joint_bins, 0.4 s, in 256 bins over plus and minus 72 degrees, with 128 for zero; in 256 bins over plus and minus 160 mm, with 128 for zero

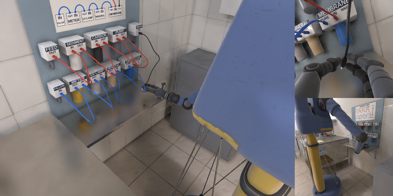R joints 29 42 -87 84 57 -7 167, 813 -232 832, 97 24 1, 22 -89 -40, 10, tips 0 -17 177, 15 16 178, -15 15 178. Torso joints 896. Base. Camera -124 678 1644, 58 -58 -57, -69 -73 4

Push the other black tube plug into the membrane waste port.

128 128 128 128 128 128 128 13 128 124 128 128 124 128 128 132 128 128 128 128 128
